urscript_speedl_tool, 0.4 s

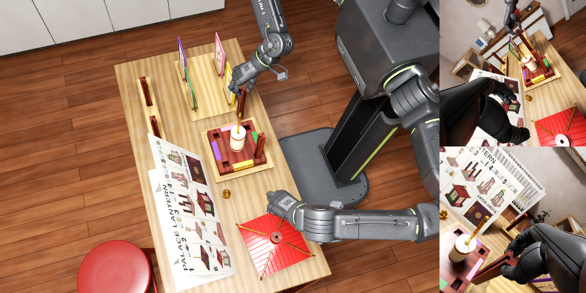R 83 1043 701, -1 100 1, -96 0 -28, 16, tips 13 22 104, 20 50 106, 5 52 105, -9 35 47, -18 35 43. L 176 1013 309, 0 100 0, 61 0 -79, 49, tips 13 -8 104, 20 -71 106, 5 -70 105, -8 -34 56, -18 -33 50. Base. Camera 1296, 1 90 44, 100 -1 0

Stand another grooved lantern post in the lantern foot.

speedl(in_tool([0.030, -0.042, 0.064, 0.00, 0.00, 0.00]), a=5) # right
rq_move(251) # right
set_thumb([0.000, 0.000, 0.000]) # right
set_index([0.000, 0.000, 0.000]) # right
set_middle([0.000, 0.000, 0.000]) # right
set_ring([0.000, 0.000, 0.000]) # right
set_little([0.000, 0.000, 0.000]) # right
speedl(in_tool([0.000, 0.000, 0.000, 0.00, 0.00, 0.00]), a=5) # left
rq_move(98) # left
set_thumb([0.000, 0.000, 0.000]) # left
set_index([0.000, 0.000, 0.000]) # left
set_middle([0.000, 0.000, 0.000]) # left
set_ring([0.000, 0.000, 0.000]) # left
set_little([0.000, 0.000, 0.000]) # left
set_base([0.000, 0.000, 0.000])
